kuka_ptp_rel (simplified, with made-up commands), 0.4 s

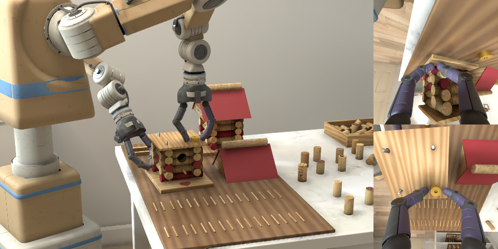R joints 116 26 -130 113 -56 10 -164, 364 -237 141, 0 0 -100, 91 -41 0, 29, tips 0 -23 146, 0 22 146. L joints 62 8 -100 94 -32 -26 -18, 299 -103 36, 10 -64 -76, 99 15 1, 4, tips 0 10 146, 0 -10 147. Torso joints 495. Base. Camera -611 -1517 658, 57 77 -29, 80 -60 -1

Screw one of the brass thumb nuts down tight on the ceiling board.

R: PTP_REL {A1 -0.66, A2 0.44, A3 1.03, A4 -0.38, A5 -1.00, A6 -0.04, A7 8.01}
R: GRIP(16.2)
R: SET_thumb({thumb_x 0.0, thumb_y 5.1, thumb_z 0.0})
R: SET_index({index_x 0.0, index_y -4.9, index_z 0.0})
L: GRIP(11.1)
